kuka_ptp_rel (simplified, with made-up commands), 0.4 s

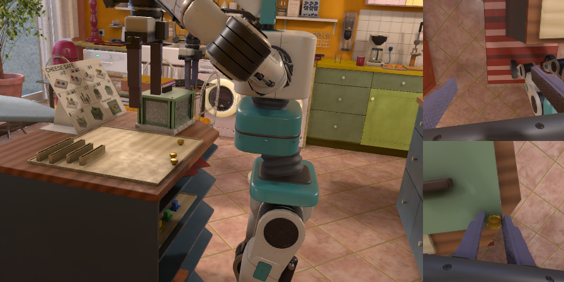R joints 102 83 -91 97 -87 101 41, 394 -496 1032, 0 0 -100, -45 -89 0, 31. L joints 153 76 -118 116 -62 114 -138, 310 369 1170, 0 0 -100, 0 -100 0, 128. Torso joints 398. Base. Camera 38 1182 1356, 14 -94 -32, -98 -16 5

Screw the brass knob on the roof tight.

R: PTP_REL {A1 -0.32, A2 0.16, A3 -0.31, A4 0.27, A5 -0.19, A6 -0.58, A7 -46.38}
L: PTP_REL {A1 -0.24, A2 0.47, A3 -0.22, A4 0.59, A5 -0.43, A6 -0.36, A7 0.04}
SET_torso({t1 4.3})
